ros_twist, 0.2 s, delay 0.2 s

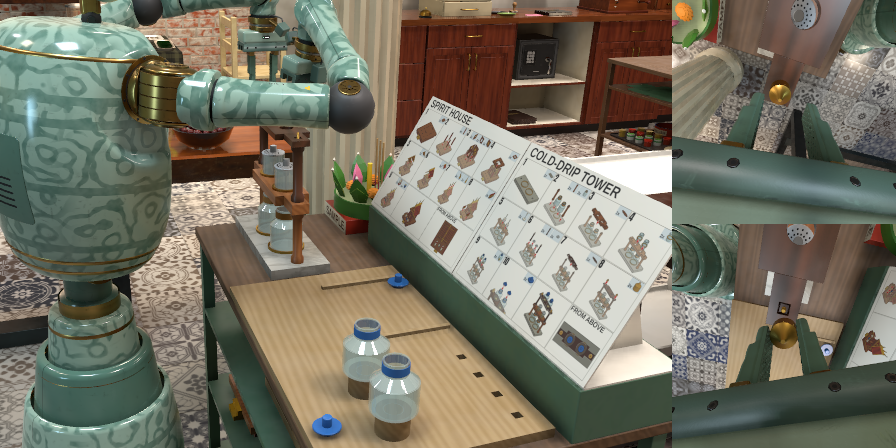R 403 -231 1137, 0 17 -99, 100 -5 -1, 26. L 534 37 1146, -1 1 -100, -93 38 1, 41. Base. Camera -728 -1352 1520, 69 62 -37, 68 -74 2

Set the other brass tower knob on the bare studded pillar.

right_twist: {linear: {x: 0.002, y: 0.004, z: -0.002}, angular: {x: 0.01, y: 0.00, z: 0.03}}
right_gripper: {position: 0.015}
left_twist: {linear: {x: 0.000, y: -0.005, z: -0.001}, angular: {x: 0.00, y: 0.00, z: 0.00}}
left_gripper: {position: 0.041}
cmd_vel: {linear: {x: 0.000, y: 0.000}, angular: {z: 0.00}}
